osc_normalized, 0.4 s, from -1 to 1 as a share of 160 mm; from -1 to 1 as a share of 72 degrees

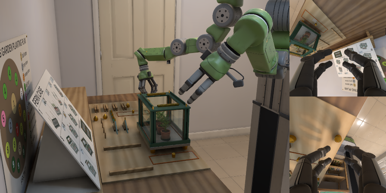R 381 -573 77, -13 32 -94, -93 -38 0, 35, tips 18 -26 146, 18 25 147, -18 25 147, -18 -25 146. L 499 350 327, 49 -41 -77, 64 77 0, 30, tips 18 24 146, 18 -22 146, -18 -22 146, -18 22 146. Base. Camera 820 1112 550, -23 -94 -27, -97 24 -1

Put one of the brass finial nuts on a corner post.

[-0.001, -0.003, -0.035, 0.000, 0.000, -0.021, 0.45, 0.000, 0.000, 0.000, 0.000, 0.000, 0.000, 0.000, 0.000, 0.000, 0.000, 0.000, 0.000, 0.001, 0.001, -0.007, 0.000, 0.000, 0.000, 0.45, 0.000, 0.000, 0.000, 0.000, 0.000, 0.000, 0.000, 0.000, 0.000, 0.000, 0.000, 0.000, 0.000, 0.000, 0.000]
